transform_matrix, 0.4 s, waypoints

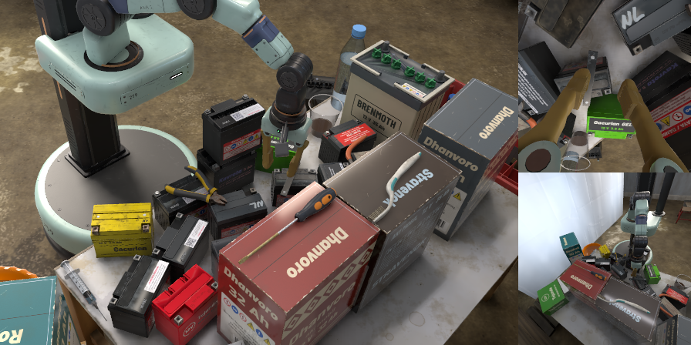R 415 135 143, 0 -2 -100, -93 -37 1, 36. Camera 898 -480 915, -46 52 -72, 70 71 7
matrix: 0.366 -0.930 -0.004 0.415 -0.930 -0.366 -0.016 0.135 0.013 0.010 -1.000 0.143; gripper: 0.036

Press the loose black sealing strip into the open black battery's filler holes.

matrix: 0.440 -0.898 0.004 0.419 -0.898 -0.440 -0.002 0.171 0.003 -0.003 -1.000 0.130
